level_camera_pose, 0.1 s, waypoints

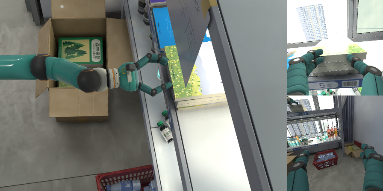R -632 1604 129, 100 7 -1, -2 8 -100, 126, tips 0 -75 146, 12 74 147, -12 74 147. L 156 1197 659, 98 5 17, 16 15 -98, 60, tips 0 39 146, 12 -38 147, -12 -38 147. Base. Camera 2372, 7 90 44, 100 -8 0
R342901282600507499498508400126t500500500i500500500m500500500 L539799415598505517516515402060t500500500i500500500m500500500 B500500500

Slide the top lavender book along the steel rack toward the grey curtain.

L542799415598504517517516403060i500499500m500499500
